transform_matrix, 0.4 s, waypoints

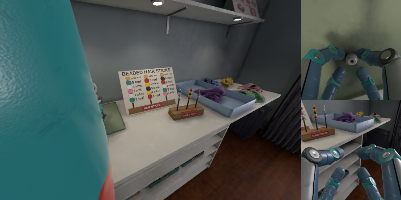R 320 -28 147, 85 53 0, 38 -61 -70, 30, tips 0 -22 123, 22 0 123, 0 21 123, -22 0 123. L 104 600 29, 0 0 -100, 98 21 0, 26, tips 0 20 123, 20 0 123, 0 -19 123, -19 0 123. Base. Head 58 28. Camera 124 77 408, 47 75 -47, 85 -53 0
right matrix: 0.376 0.379 0.845 0.320 -0.588 -0.607 0.534 -0.028 0.716 -0.698 -0.005 0.147; gripper: 0.030; thumb: 0.000 -0.022 0.123; index: 0.022 0.000 0.123; middle: 0.000 0.021 0.123; ring: -0.022 0.000 0.123
left matrix: -0.214 0.977 -0.003 0.104 0.977 0.214 0.001 0.600 0.001 -0.003 -1.000 0.029; gripper: 0.026; thumb: 0.000 0.020 0.123; index: 0.020 0.000 0.123; middle: 0.000 -0.019 0.123; ring: -0.019 0.000 0.123
base: 0.000 0.000 0.000
head: 1.013 0.488

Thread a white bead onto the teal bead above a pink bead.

right matrix: 0.376 0.379 0.845 0.320 -0.589 -0.607 0.534 -0.028 0.716 -0.698 -0.005 0.147; gripper: 0.029; index: 0.021 0.000 0.123; ring: -0.021 0.000 0.123
left matrix: -0.213 0.977 -0.002 0.104 0.977 0.213 0.001 0.600 0.002 -0.002 -1.000 0.017; index: 0.021 0.000 0.123; middle: 0.000 -0.020 0.123
